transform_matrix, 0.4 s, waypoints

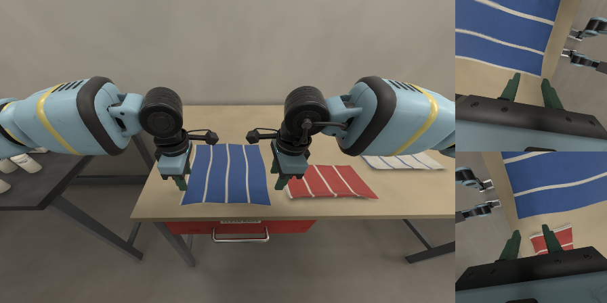R 466 -138 944, 4 1 -100, 100 0 4, 44. L 465 118 942, 4 0 -100, -100 1 -4, 44. Base. Head 0 43. Camera 207 0 1287, 73 0 -68, 0 -100 0
right matrix: -0.003 0.999 0.038 0.466 1.000 0.003 0.006 -0.138 0.006 0.038 -0.999 0.944; gripper: 0.044
left matrix: -0.013 -0.999 0.037 0.465 -1.000 0.013 0.005 0.118 -0.005 -0.037 -0.999 0.942; gripper: 0.044
base: 0.000 0.000 0.000
head: -0.001 0.752

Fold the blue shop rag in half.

right matrix: -0.008 1.000 0.005 0.578 1.000 0.008 0.006 -0.121 0.006 0.005 -1.000 0.912
left matrix: -0.005 -1.000 0.002 0.577 -1.000 0.005 0.000 0.129 0.000 -0.002 -1.000 0.911
head: -0.001 0.755
